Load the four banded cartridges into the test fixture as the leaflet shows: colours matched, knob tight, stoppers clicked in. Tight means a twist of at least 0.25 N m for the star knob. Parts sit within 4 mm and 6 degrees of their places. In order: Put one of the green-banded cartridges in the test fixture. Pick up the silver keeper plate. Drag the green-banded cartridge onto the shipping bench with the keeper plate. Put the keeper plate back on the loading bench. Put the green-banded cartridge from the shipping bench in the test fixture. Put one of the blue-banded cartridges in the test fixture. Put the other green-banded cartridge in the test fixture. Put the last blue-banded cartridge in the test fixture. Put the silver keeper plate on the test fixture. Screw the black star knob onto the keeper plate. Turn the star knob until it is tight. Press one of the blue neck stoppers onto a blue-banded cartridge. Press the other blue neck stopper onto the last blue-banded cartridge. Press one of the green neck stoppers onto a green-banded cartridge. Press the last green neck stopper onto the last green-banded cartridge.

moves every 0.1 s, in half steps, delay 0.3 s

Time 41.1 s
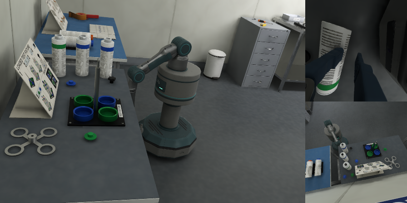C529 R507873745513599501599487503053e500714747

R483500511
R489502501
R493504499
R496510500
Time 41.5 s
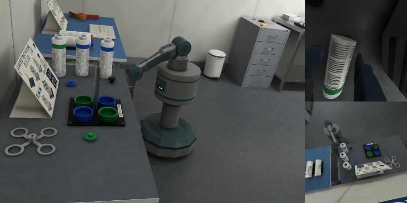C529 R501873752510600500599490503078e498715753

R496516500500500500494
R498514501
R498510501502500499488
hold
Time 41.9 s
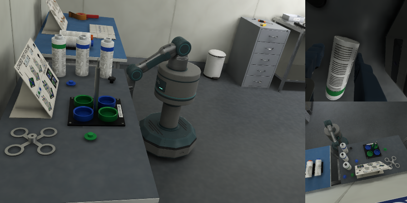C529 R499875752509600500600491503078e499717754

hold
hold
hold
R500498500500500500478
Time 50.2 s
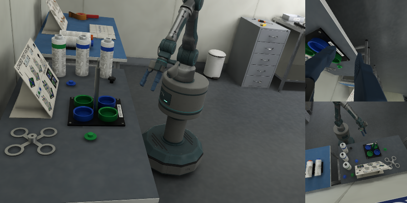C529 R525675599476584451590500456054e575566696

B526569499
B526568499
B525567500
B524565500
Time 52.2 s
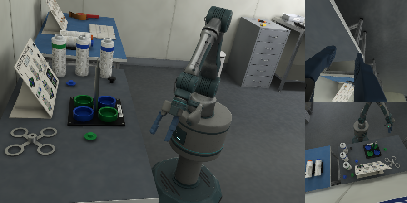C529 R539675494475584451589500455054e589566595

hold
R499498503
R483502502
R462502503498502501500
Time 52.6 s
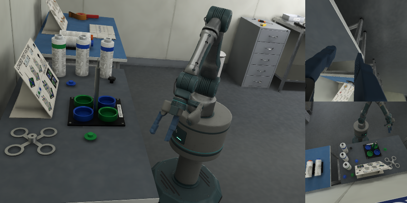C529 R539675494475584451589500455054e589566595

R435502503496504502500
R415500504497506504500
R400502505497506504500
R394502507497506504500
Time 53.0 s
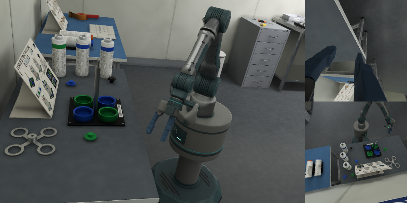C529 R531676495474583451589500454054e586567593

R391502509495506504500
R391502509495506504500
R392502511494506505500
R392504511494506505500
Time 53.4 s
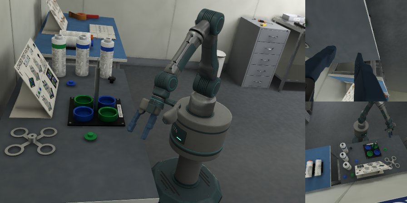C529 R509677495471582450587501451054e576571589

R393504510494506505500
R393504508494506505500
R393504508494504505500
R393506508492504506500
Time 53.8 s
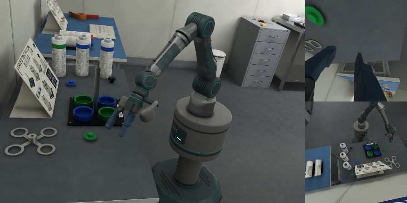C529 R485678497467579448585501447054e564576586

R393506508490504507500
R393506508490504507500
R393506508490504507500
R394506505488502508500
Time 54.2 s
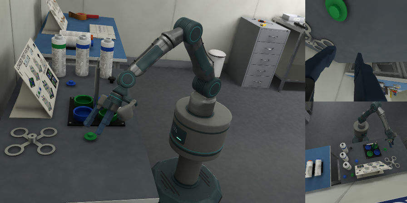C529 R462680499463575445583501445054e552584584

R394506505487502509500
R394506505485502510500
R394506507483502511500
R395508509483502511500
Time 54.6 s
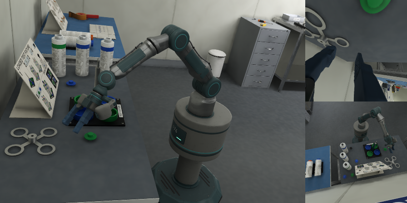C529 R438682500458569440582501443054e538595583

R400506509481502511500
R409506509481502511500
R430502508485502510500
R456500506489502510500
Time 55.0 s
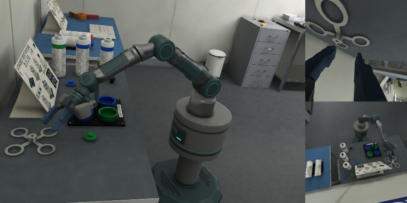C529 R416684502453558433582500443054e525610584

R480498501
hold
hold
hold
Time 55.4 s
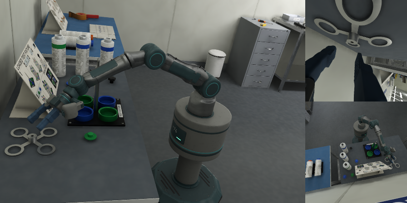C529 R405685504450550430582500442054e519619585

hold
hold
R504498500
R506498499
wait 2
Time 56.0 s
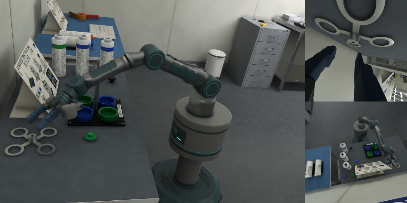C529 R404686503450550430581500442054e519619585

hold
R500508496
R497518490
R496528487
R494526487
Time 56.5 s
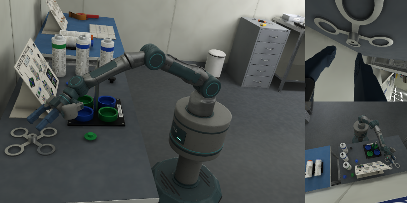C529 R405686503449550430581500442054e519620585

R493528490
R493526490
R494524492
R493520495
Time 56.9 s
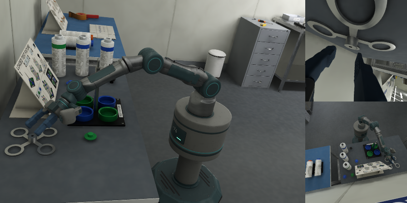C529 R403692500450550430581500442054e516627583

R495512498499500503500
R501508502
hold
hold
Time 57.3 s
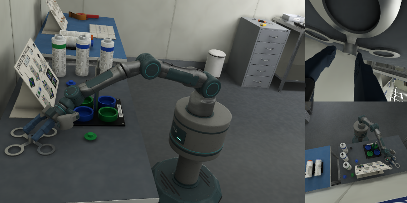C529 R401697498450550430581500442054e515632582

hold
R503498501500500500460
R503498501500500500460
R503498501500500500460
R503496501500500500460
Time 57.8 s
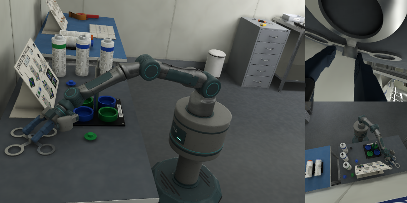C529 R401698499449549429581501442054e515632582

R503496501500500500490
R503496501500500500490
R504496503500500500490
hold
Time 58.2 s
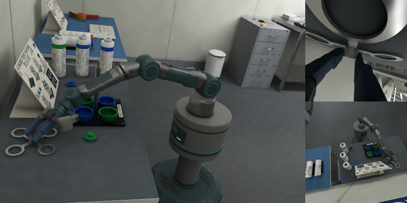C529 R401698498449550429581501442034e515633582

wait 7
R505476502
R510454502
R521424501
R537408502502498499500
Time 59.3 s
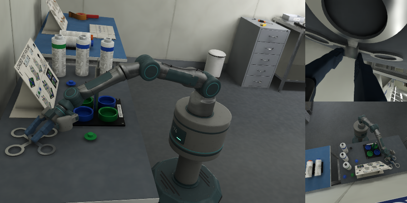C529 R401698499450550429582501442034e515632582

R551400504504496500500
R564404509506496499500
R577412511507496496500
R585418514507496496500
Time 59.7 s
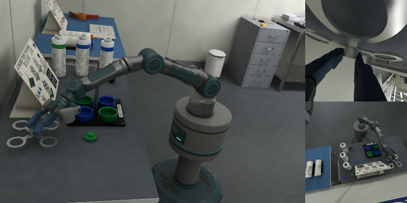C529 R406682499450550429582501442034e521616584

R592428519507494496500
R596438524508494498500
R600446527508494498500
R604452529507494496500
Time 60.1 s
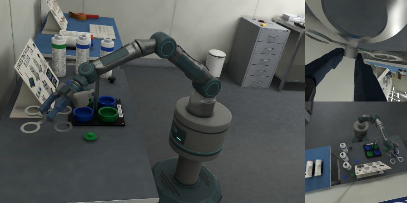C529 R422664501452554431583502445034e535596588

R604458536505494497500
R603462541506496499500
R602466548508496498500
R598468554508496498500
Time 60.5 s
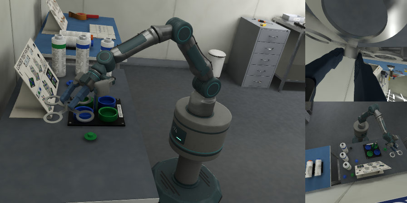C529 R443653507456558431585503448034e552579595

R593470563507498501500
R590472570506500504500
R583472578506502504500
R576472583506502504500
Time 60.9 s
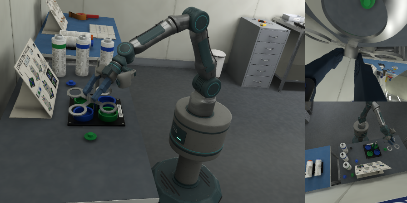C529 R464647517457561433586506449034e570568604

R568472589505504506500
R562474594507506510500
R553472599508510512500
R542470604506512513500
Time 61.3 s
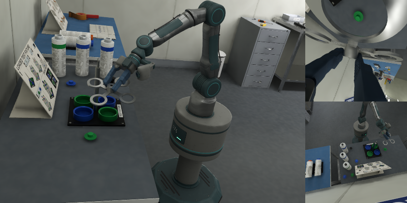C529 R481641533453561436585511448034e591562617

R532466607505514515500
R524464608506516517500
R516462610509520518500
R509462614510522520500
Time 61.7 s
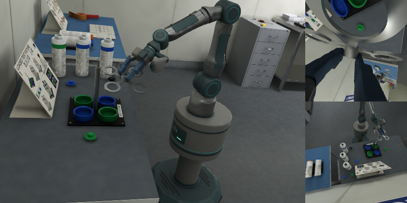C529 R492635555443559442579520443034e612562627

R504468616511524517500
R501478620512524514500
R497488622513526514500
R497496622514528511500
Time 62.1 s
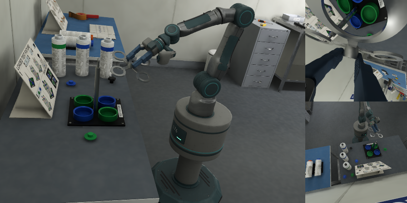C529 R495627578429553454567533434034e631565629

R495506623516528505500
R494514623516528501500
R494522623515528499500
R495528623514528497500
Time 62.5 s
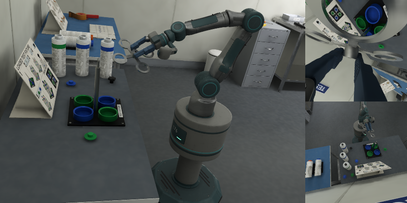C529 R496625603418549472551544426034e640568623

R499532621513528494500
R501536620513528491500
R505540620513526489500
R508542616510524488500
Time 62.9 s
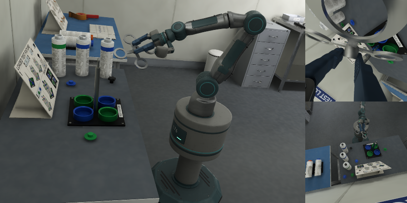C529 R495630628415552493537551423034e638568616

R511542604508522489500
R513538590506520490500
R515532575506516490500
R511526559505512491500
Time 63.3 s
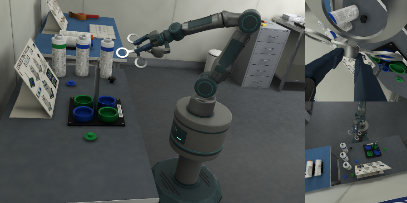C529 R496638651419558511528554421034e629565612

R506516535
hold
R504498503502502499500
hold
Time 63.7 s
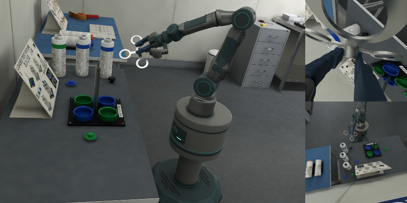C529 R498645665425563521524555420034e622564613

hold
hold
hold
hold
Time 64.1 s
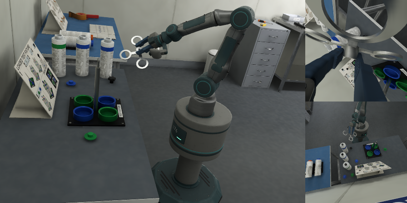C529 R498645666426563522523555420034e622564613

R502498499
R500498500
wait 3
R506508522501504497500
R510522544504506494500
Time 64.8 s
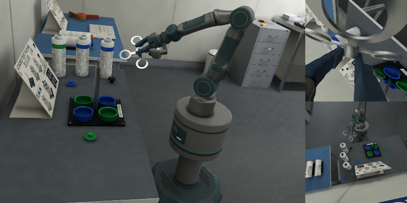C529 R498645666426563522523555420034e622563613

R513534563505510491500
R519540575505512488500
R523550587505512484500
R528558593506514481500
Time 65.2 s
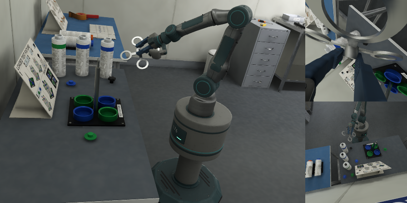C529 R499650674429566526522555420034e617562615

R531564596506514481500
R532566593506512481500
R533568591506510481500
R533572586506510481500
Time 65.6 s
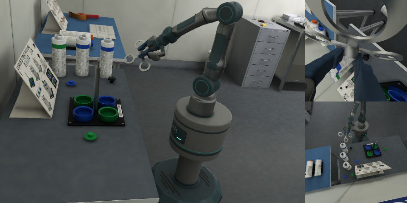C529 R504662693440573534522555420034e604561622

R532576583505508482500
R530580579505506482500
R525586574505502482500
R520590568506500481500
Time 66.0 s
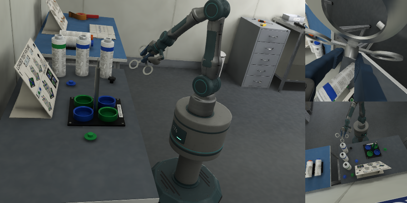C529 R510677711453579539524554420034e590563636

R514596560506498481500
R508598552505496484500
R501602544505494484500
R495606536504492485500
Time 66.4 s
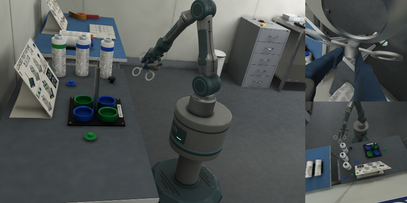C529 R514696727464584542531553421034e576570654

R491608527505490487500
R490608520505488487500
R490606512503486487500
R491608504501484488500
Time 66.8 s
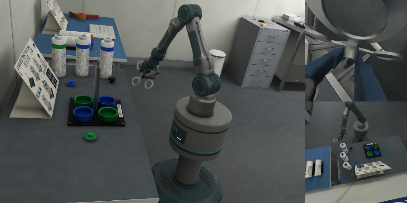C529 R512719735471586542542550424034e562583671

R490608498501484488500
R489610492499484489500
R490608485499484489500
R492608479497484490500
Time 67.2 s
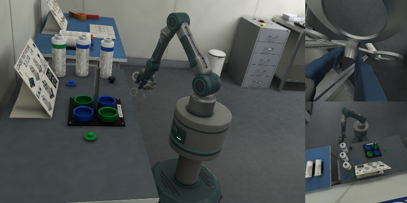C529 R510743737475588540554546430034e551599683

R493606472497482490500
R495606467497482490500
R498604463497482490500
R500602460496482491500
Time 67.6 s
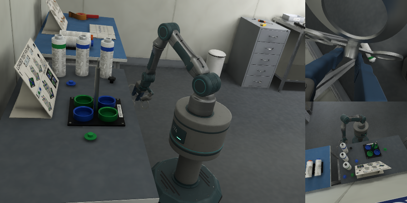C529 R508768734478591535566540436034e541618690

R500600455496480491500
R501598453496480491500
R500598451498478492500
R499596449498478492500
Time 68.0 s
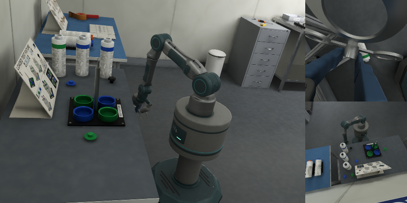C529 R507791725481594529577533445034e533638693

R496596446498478492500
R496594446499476494500
R494592443499474494500
R493590441500472496500
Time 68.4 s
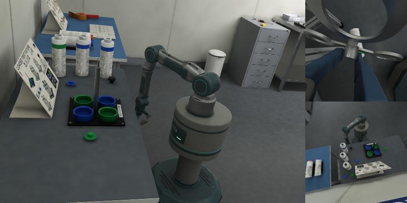C529 R506813715483596524587526458034e527657690

R491590440502470495500
R490588438503468496500
R486580440503468496500
R485570443504470498500
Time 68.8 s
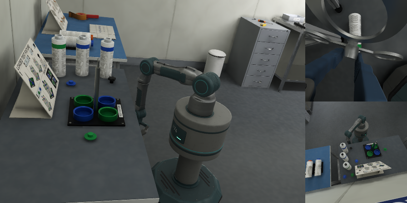C529 R504834702483596521595521477034e522677683

R487552455502476499500
R489534470502484499500
R493514486501492502500
R497502495501496502500
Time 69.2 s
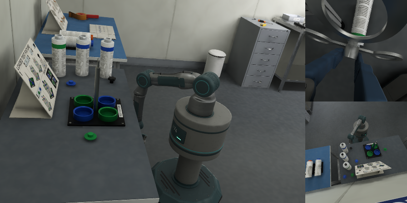C529 R501850690482597519598519498034e520693674

hold
hold
R503508501504502500500
R504522503512502501500
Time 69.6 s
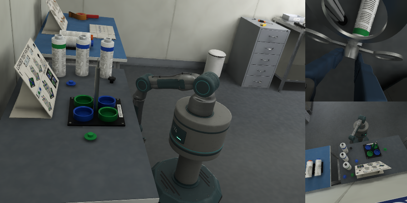C529 R500852689481596518598519503034e520696672

R504532505516502501500
R501534506517502503500
R501534506517502503500
R503534510517502503500
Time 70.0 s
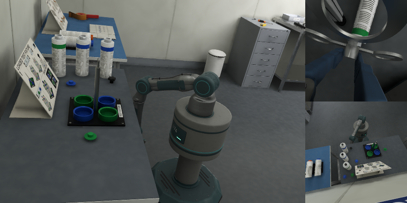C529 R500857689481595525598519503034e520702669

R503528512516502501500
R503522510513502500500
R499510507
R500502504
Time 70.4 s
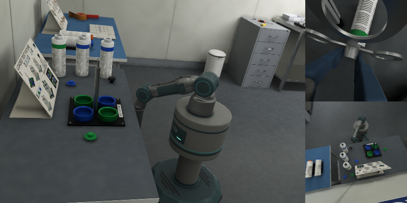C529 R501865691481591536598519503034e523712663

hold
R500496500501500502500
hold
hold
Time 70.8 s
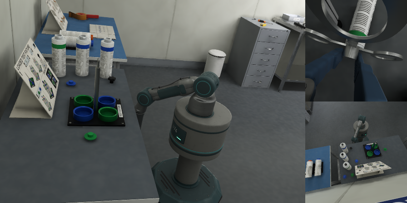C529 R501867692482590539598519503034e524715662

hold
hold
hold
R497494499
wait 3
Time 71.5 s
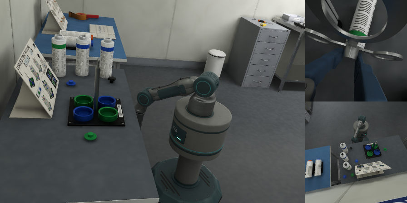C529 R501867692481590539598519503034e524715661

R504496500503500501500
R505498502
R504498503504502500500
R502496504
R502496504504500500500
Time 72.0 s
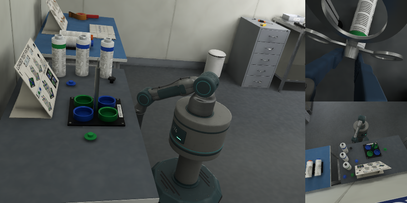C529 R501867692481590540598519503034e524715661

R501496506
R500496509503500501500
R501496511
R501496511
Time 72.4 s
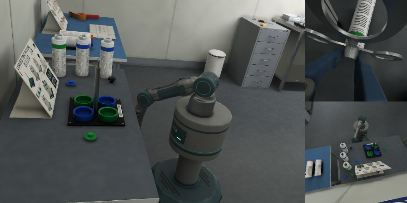C529 R501867693482589542598519503034e524716660

R500496509503500501500
R500496509
R499496507
R499496507
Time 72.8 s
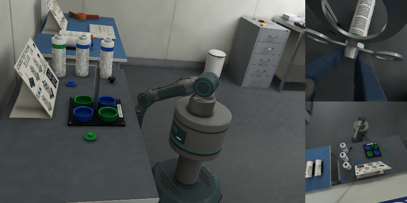C529 R501867696481589543598519503034e525717662

R502496504
R506490504
R509482505497498504500
R513476509494494505500
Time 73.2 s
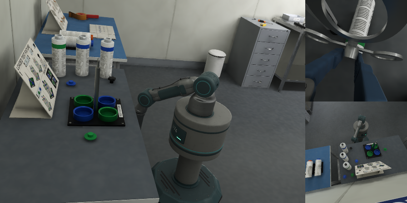C529 R501867697481588543598519503034e526717662

R520472513492492506500
R525466519491492509500
R528462524487492511500
R527458527485494510500
